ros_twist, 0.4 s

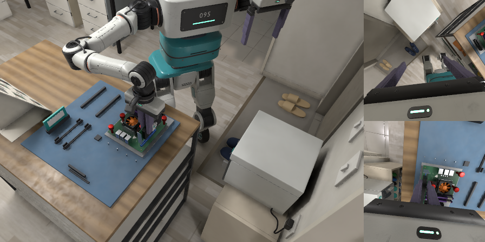R 454 -351 114, 0 0 -100, -81 -58 0, 15. L 346 136 327, 0 0 -100, 0 -100 0, 128. Base. Camera 1029 -497 903, -56 28 -78, 38 92 6

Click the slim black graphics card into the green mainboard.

right_twist: {linear: {x: -0.001, y: 0.002, z: -0.027}, angular: {x: 0.00, y: 0.00, z: 0.00}}
right_gripper: {position: 0.000}
left_twist: {linear: {x: 0.000, y: 0.000, z: 0.000}, angular: {x: 0.00, y: 0.00, z: 0.00}}
left_gripper: {position: 0.128}
cmd_vel: {linear: {x: 0.000, y: 0.000}, angular: {z: 0.000}}
